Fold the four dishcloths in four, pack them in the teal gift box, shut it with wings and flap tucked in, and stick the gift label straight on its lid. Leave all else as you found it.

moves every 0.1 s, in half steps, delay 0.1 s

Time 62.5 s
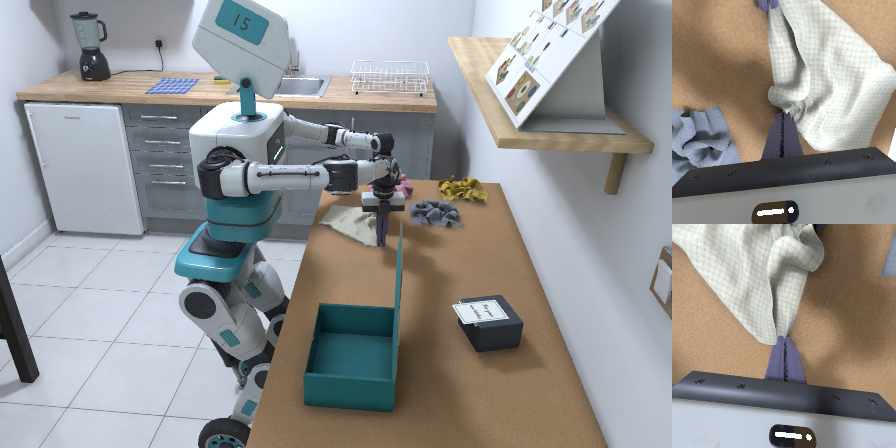C527 R540714632500600500600500506003e508627567 L541711677500600500400500501002e500659737

hold
R501504498
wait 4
R500492496 L499490497
R499478490 L500478496e509482501
R497464486 L501466491e515466502
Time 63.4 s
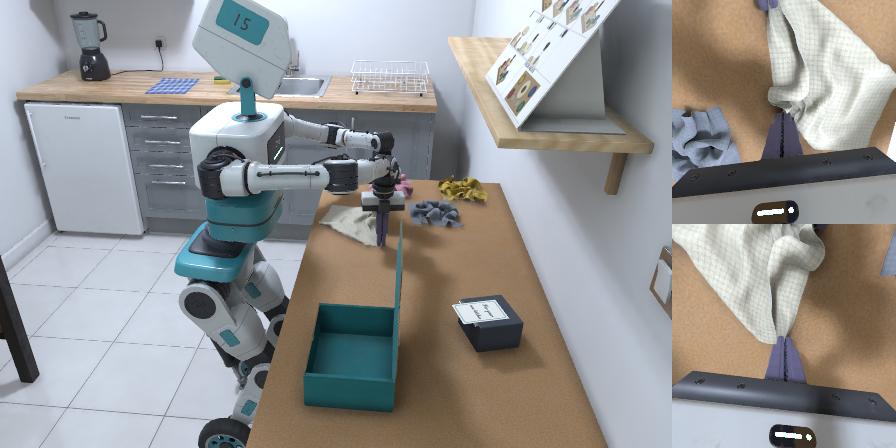C527 R541712631500600500600500506003e508627566 L541710676500600500400500501002e500659737

R495456485 L499460490e515464502
R496450483 L497458489e514464499
R494450480 L498458487e515462498
R494452480 L498456485e517458496
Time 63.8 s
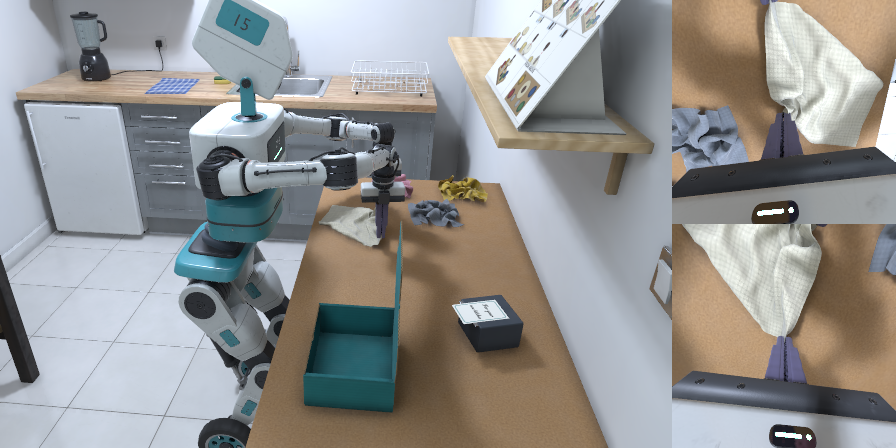C527 R540702628501600500600499506003e507622562 L541701674500600500400500501002e503651737

R492452479 L498454485e515460495
R491450476499502502500 L496452483e515460491
R491446473 L494450480500502500500e515456491
R489444472500504500500 L493446477e515446491
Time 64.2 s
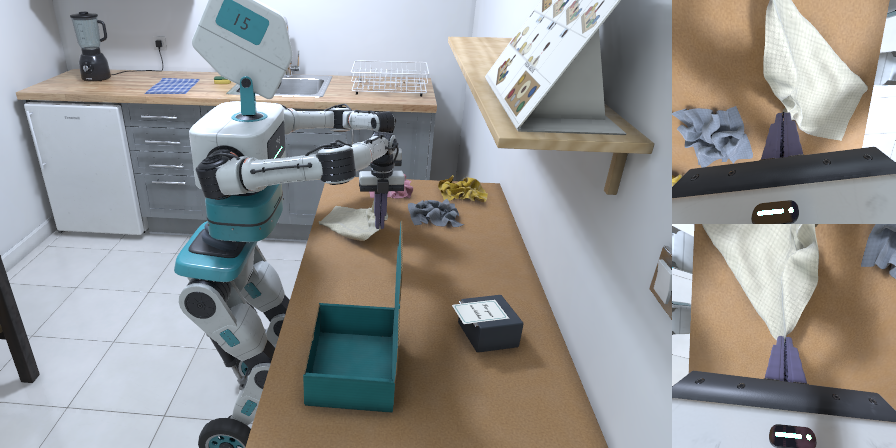C527 R538691622500600500600500505003e505615556 L541691671500600500400500501002e507642735

R488442469 L491444476500502500500e513442489
R487440468499504502500e493482481 L492442474e511438486
R488440467499504502500e481466470 L491440473499502502500e511444481
R486440466502504501500e477458469 L491440473499504502500e510444480
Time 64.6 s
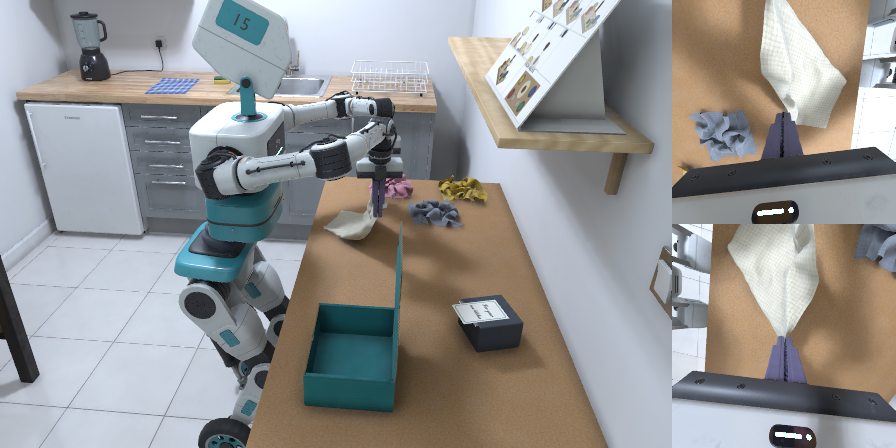C527 R535678616500600500600500503003e502610549 L539678665500600500400500502002e510630733

R486438466500506500500 L489440472500504500500e507448481
R484440465499506502500 L489440472e504444479
R486440466500506500500 L489442472500504500500e502444478
R488442467500506500500 L489442472e499446478
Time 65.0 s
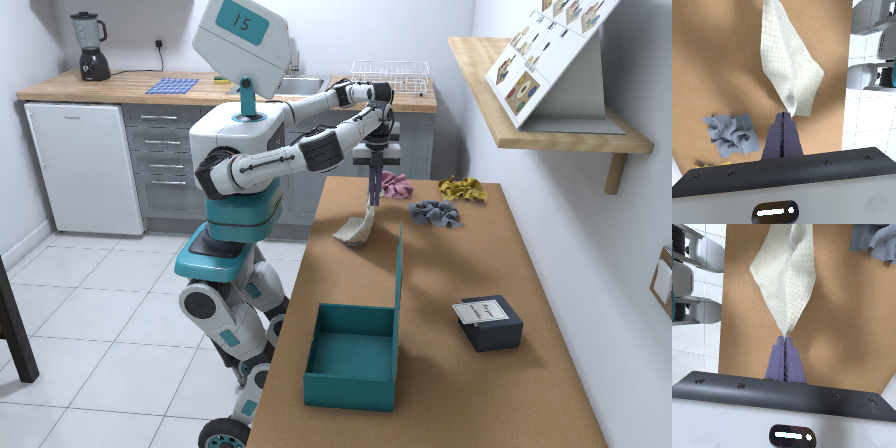C527 R532665608500600500600500499003e497602543 L536665659500600500400500504002e512618728

R487446468 L488446474500504500500e497448477
R486450470499504502500 L489450477e495450478
R487452471499506502500 L489450477500502500500e493452477
R489456472500506500500 L489454477500502500500e495462478
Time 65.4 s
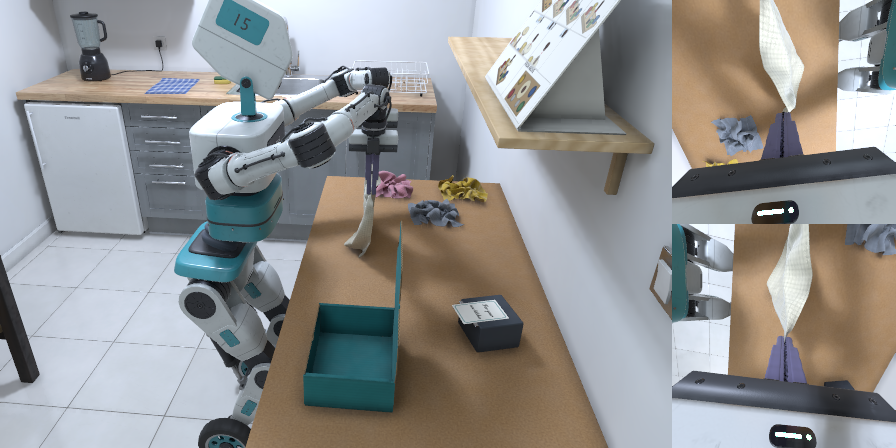C527 R529653601500600500600500495003e492597537 L534653653500600500400500507002e511606723

R490458475500504500500 L492460479500502500500e496470479
R492464479500504500500 L493466481499502502500e494472482
R493470481 L494472487e491468485
R492478486499502502500 L495478490500502500500
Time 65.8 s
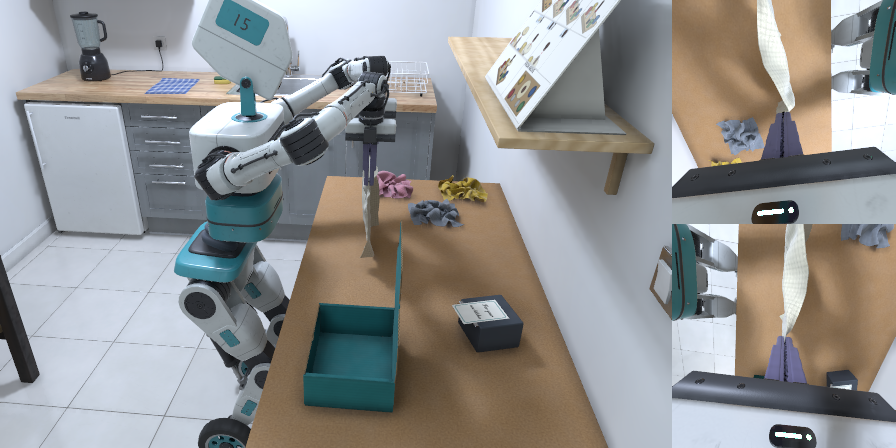C527 R527644596500600500600500492003e488593534 L532645649500600500400500508002e510598718

R495484490 L496482491
R499492494500502500500 L499490494
hold
hold
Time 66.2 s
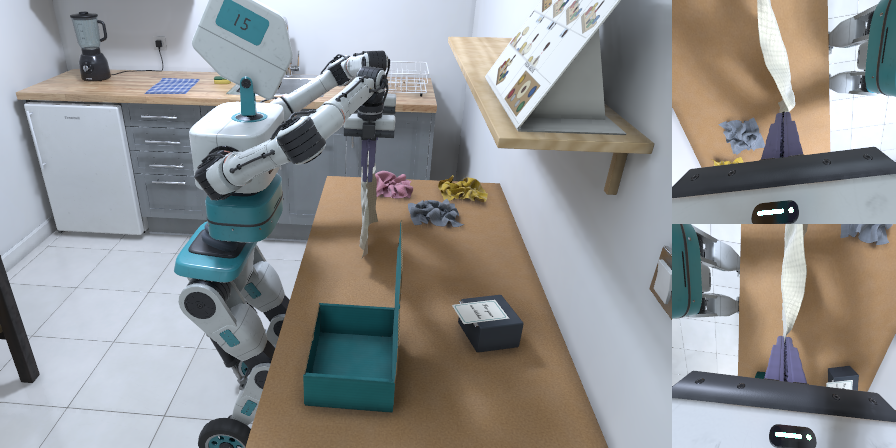C527 R526641594500600500600500491003e487592532 L531641647500600500400500509002e509595716

hold
hold
hold
hold
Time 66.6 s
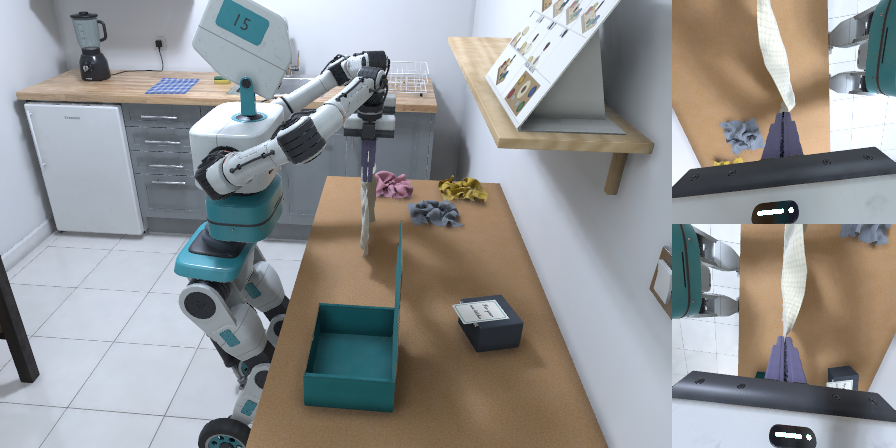C527 R526641594500600500600500491003e487592532 L531641647500600500400500509002e509595716

hold
hold
hold
hold
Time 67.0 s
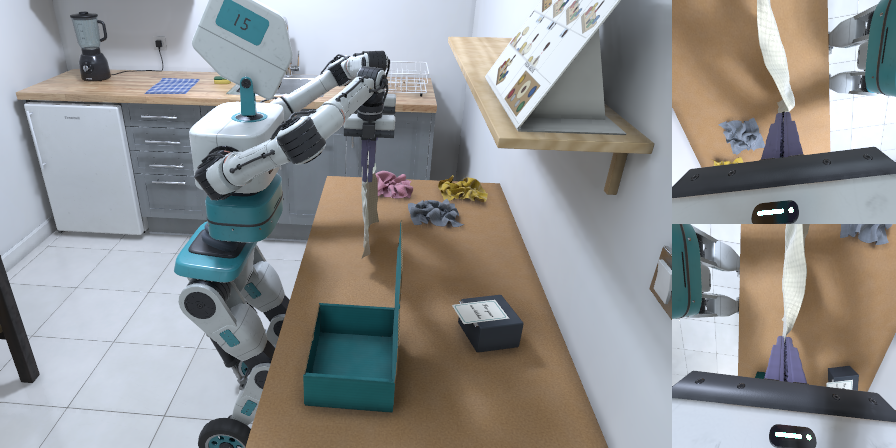C527 R526642594500600500600500491003e487592532 L531641647500600500400500509002e509595716

hold
hold
hold
hold
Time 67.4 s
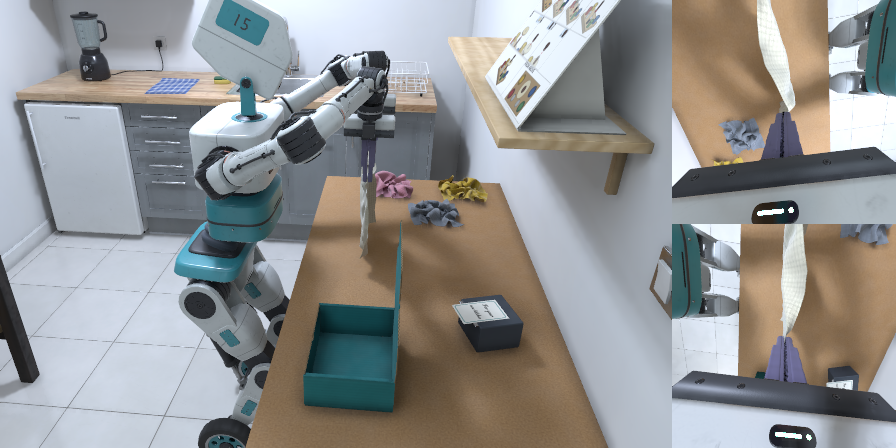C527 R526642594500600500600500491003e487592532 L531641647500600500400500509002e509595716

hold
hold
hold
hold
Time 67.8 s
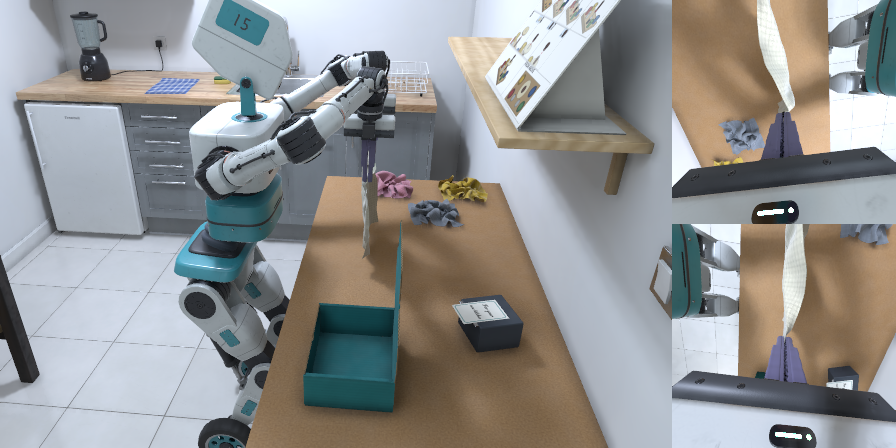C527 R526642594500600500600500491003e487592532 L531641647500600500400500509002e509595716

hold
hold
hold
hold
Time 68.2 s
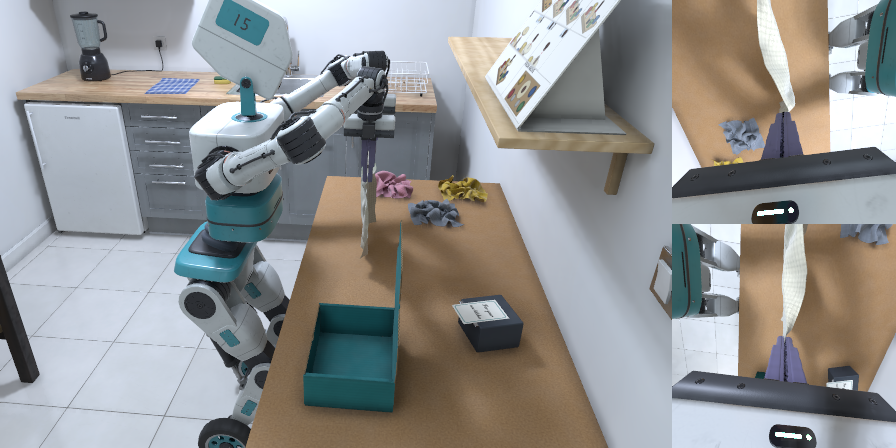C527 R526642594500600500600500491003e487592532 L531641647500600500400500509002e509595716

hold
hold
hold
hold
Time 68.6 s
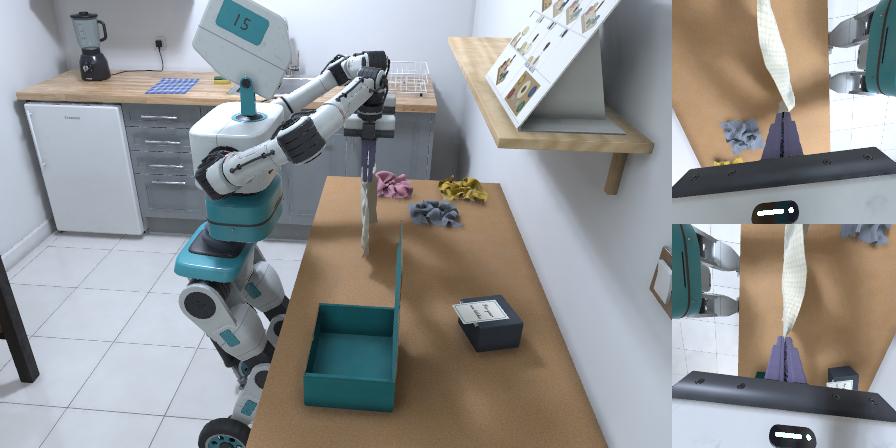C527 R526642594500600500600500491003e487592532 L531641647500600500400500509002e509595716

hold
hold
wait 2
R517500499 L517500499
R534502495 L534502498
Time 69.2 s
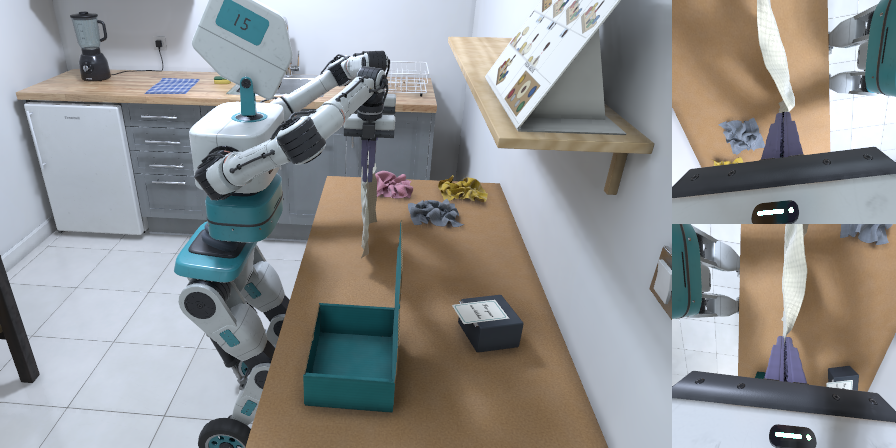C527 R526641594500600500600500491003e487592532 L532641647500600500400500509002e509595716

R545504495 L545504495
R550506495 L550506495
R555506494 L554506496
R558508493 L557508495e508502475
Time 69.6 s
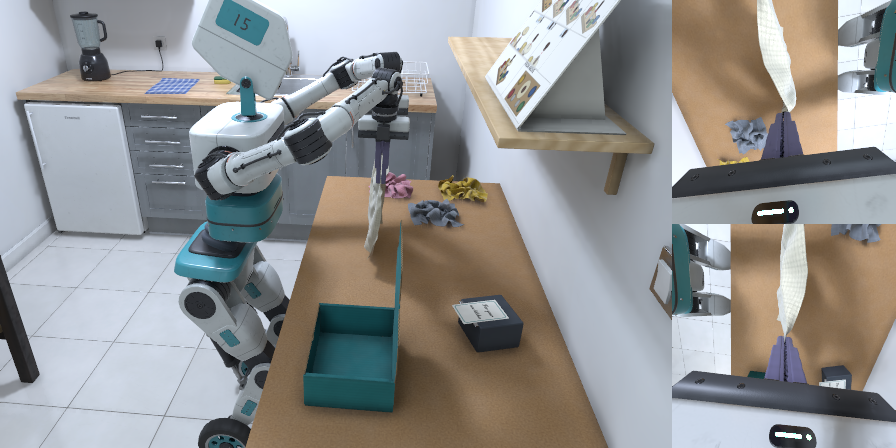C527 R536642593499600500600501491003e490594536 L542642647499600500400499509002e511596712

R558510493 L560508494
R558510493e516504531 L557508495
R555510494 L554510496
R550510495 L551512496
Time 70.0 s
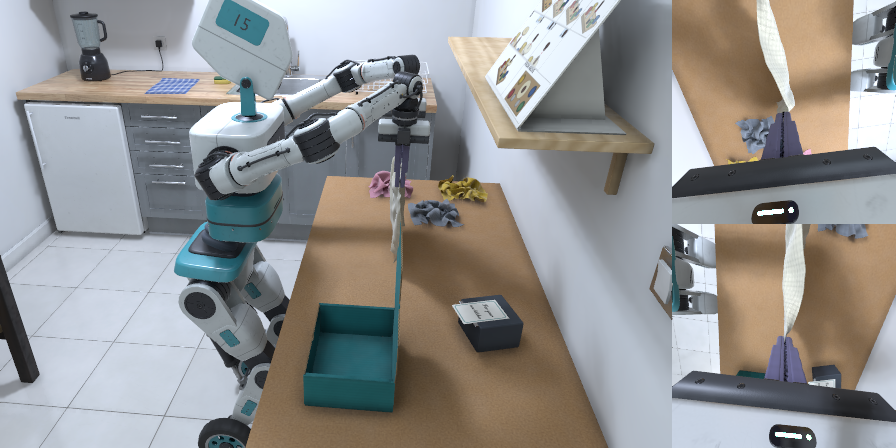C527 R549644591499600500600501491003e494596543 L554644645499600500400499509002e514598706

R543512496 L544514497
R536512494 L535514496
R525514497 L525512497
R515516498 L515514498
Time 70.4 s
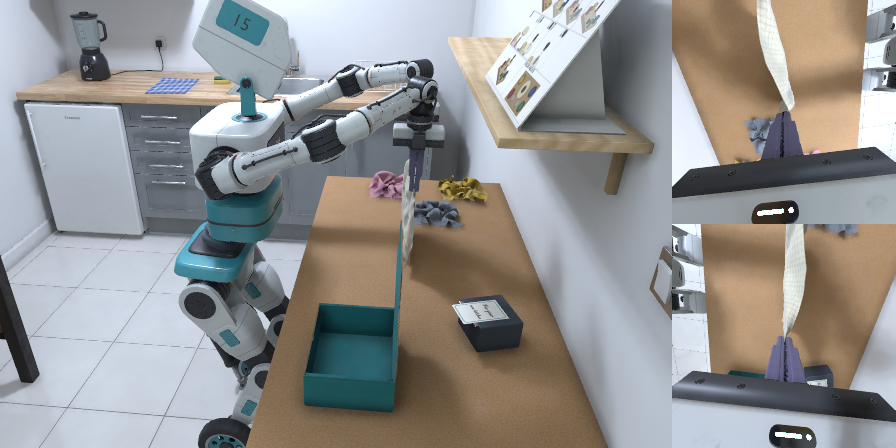C527 R558647590499600500600501491003e498598549 L563647645499600500400499509002e516600700

R506518499 L506518499
R497520501 L497522501
R492526502 L492526502
R487532502 L487530502e499506521
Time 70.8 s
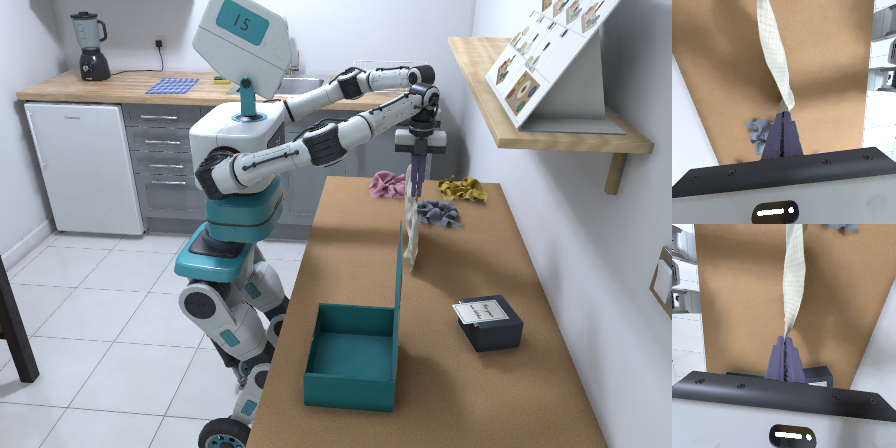C527 R559651590500600500600500491003e499601549 L564651645500600500400500509002e517602700

R483534501 L483534501
R480534502 L480534502
R477534503e491506476 L476534501
R470534503 L470534503
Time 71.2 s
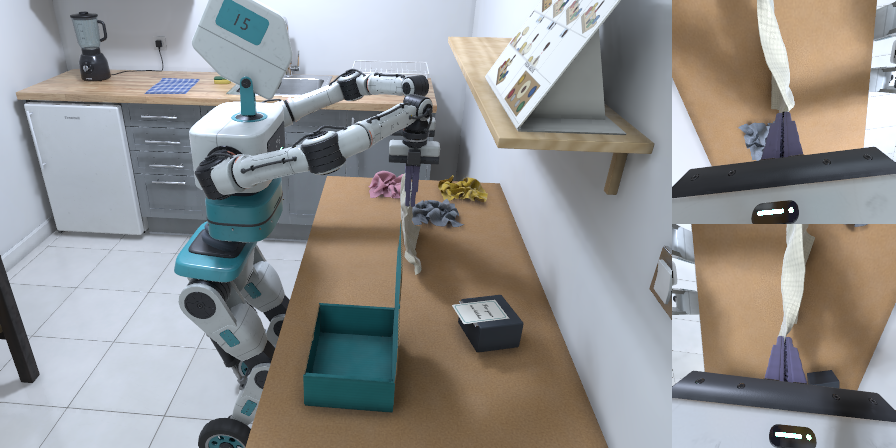C527 R555659591500600500600500491003e498603544 L560659645500600500400500509002e517604704

R463534503 L463536503
R456536503 L457536504
R450538505 L452536506
R449536506 L447536505e493508531
